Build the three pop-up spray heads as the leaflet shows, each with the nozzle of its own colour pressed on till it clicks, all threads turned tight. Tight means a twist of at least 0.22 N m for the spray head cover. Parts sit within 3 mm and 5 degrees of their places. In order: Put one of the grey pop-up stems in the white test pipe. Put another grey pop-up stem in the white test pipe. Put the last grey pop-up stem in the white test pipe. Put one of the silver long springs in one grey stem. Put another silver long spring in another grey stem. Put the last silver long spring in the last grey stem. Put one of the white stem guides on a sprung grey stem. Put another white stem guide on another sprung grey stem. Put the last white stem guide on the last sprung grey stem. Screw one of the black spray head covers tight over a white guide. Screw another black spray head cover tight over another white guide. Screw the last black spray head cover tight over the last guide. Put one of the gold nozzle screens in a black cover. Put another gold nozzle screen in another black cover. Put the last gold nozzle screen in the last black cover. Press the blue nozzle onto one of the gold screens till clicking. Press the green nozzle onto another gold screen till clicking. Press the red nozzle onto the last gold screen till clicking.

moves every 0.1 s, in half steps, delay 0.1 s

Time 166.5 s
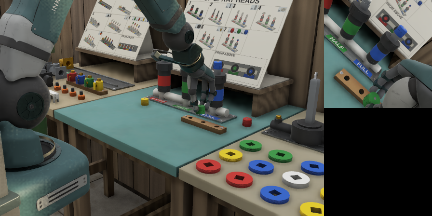C518 R524583509500600500569500572019t515530624i524563626m506564625e460474437

R488430594500486500500
R487432596500488500500
R487436596502488501500
R487440598502488501500
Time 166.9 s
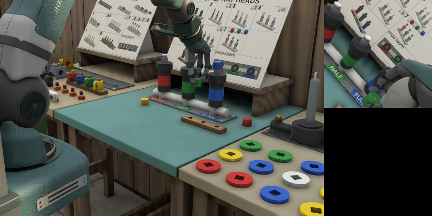C518 R523568528500600500562500579019t515529624i525563626m506564625e459476441

R487442598500488500500
R488448600500488500500t502512497
R489460596502490501500
R490484576502492501500
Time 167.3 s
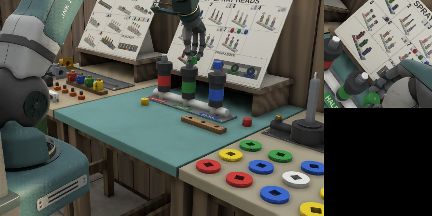C518 R521556548500600499555501584019t515529624i525563626m506564625e461481451

R491504549t503513496i498491497m500494497
R496510524t503514496
hold
Rm499495498
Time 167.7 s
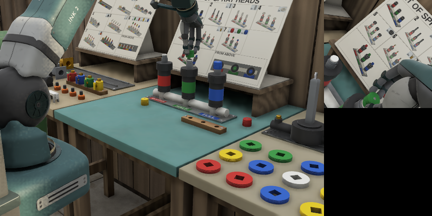C518 R520555560499600499552501585019t516529624i524562626m507563624e463487458

hold
hold
R501500498502500501500
R501500498502502501500
